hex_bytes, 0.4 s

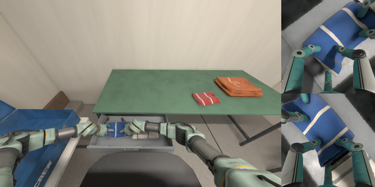R -120 755 374, -41 86 30, 86 25 43, 46, tips 0 -31 147, 27 16 147, -27 16 147. L -257 756 375, 31 87 39, 95 -25 -20, 46, tips 0 31 146, 27 -16 147, -27 -15 146. Base. Head 0 42. Camera 1463, 0 67 74, 100 0 0

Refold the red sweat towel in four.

8068007D97EA7D0803AE88008008008008008008008008008047F47EA81B7D27FEAE3800800800800800800800800800800800800800800
